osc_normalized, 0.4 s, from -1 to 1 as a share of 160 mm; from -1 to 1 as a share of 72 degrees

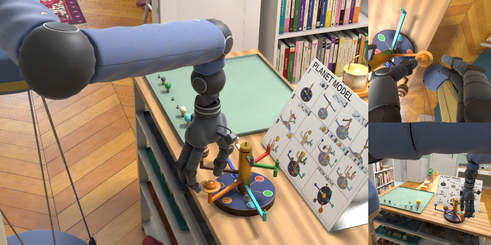R 534 -510 147, -1 -1 -100, -86 -51 1, 56, tips 0 -40 177, 15 38 178, -15 38 178. Base. Camera 272 -1669 1047, 15 83 -53, 98 -18 -1

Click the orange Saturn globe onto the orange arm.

[0.078, 0.047, -0.181, -0.005, 0.006, 0.000, 0.26, 0.000, 0.000, 0.000, 0.000, 0.000, 0.000, 0.000, 0.000, 0.000, -0.001, 0.000, -0.001]
